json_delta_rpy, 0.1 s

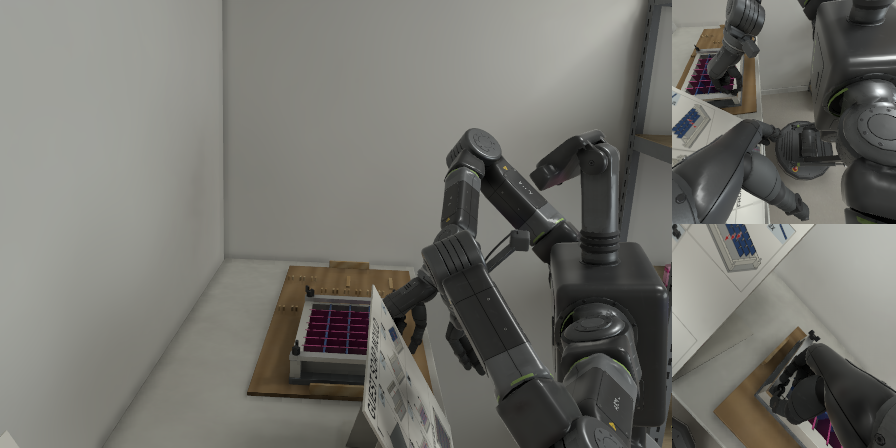R 375 23 95, 0 0 -100, 89 45 0, 13, tips 16 26 125, 15 65 125, 6 44 75, -10 40 66, -22 39 60. L 176 263 201, -58 5 -82, -35 89 30, 96, tips 15 12 123, 21 -106 124, 4 -106 125, -13 -107 122, -28 -104 102. Base. Camera 201 1240 659, 24 -94 -25, -97 -26 4

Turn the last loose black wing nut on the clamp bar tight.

{"right": {"position": {"x": 0.3, "y": 0.0, "z": 2.1}, "rotation": {"roll": 0.2, "pitch": -0.1, "yaw": 2.9}, "grip": 0.00, "thumb": {"thumb_x": 1.0, "thumb_y": 2.7, "thumb_z": -0.5}, "index": {"index_x": 0.7, "index_y": -4.2, "index_z": -1.0}, "middle": {"middle_x": 0.0, "middle_y": 0.1, "middle_z": -1.0}, "ring": {"ring_x": 0.0, "ring_y": 0.1, "ring_z": -1.2}}}
